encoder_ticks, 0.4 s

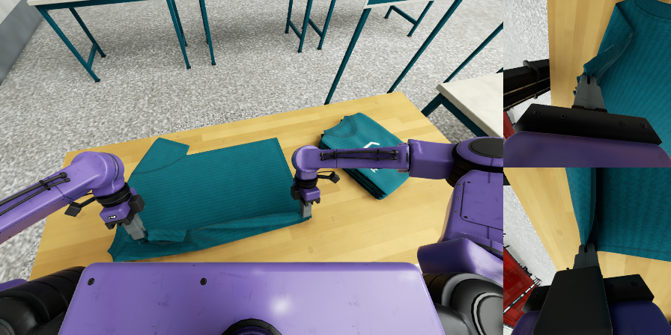R joints 89 45 61 114 -49 -97 -10, 307 -185 850, -49 -12 -86, 84 22 -50, 3. L joints 108 99 55 138 -38 -122 7, 221 315 943, -49 -13 -87, 84 21 -50, 3. Torso joints 791. Base. Head 0 60. Camera 117 0 1490, 50 0 -87, 0 -100 0
3058,2559,2740,3344,1494,940,1931,3,3281,3174,2674,3619,1617,663,2131,3,791,0,0,2048,2048,2731

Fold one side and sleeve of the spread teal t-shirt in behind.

3057,2543,2739,3319,1521,926,1924,2,3281,3135,2661,3575,1626,682,2104,1,791,0,0,2048,2048,2731
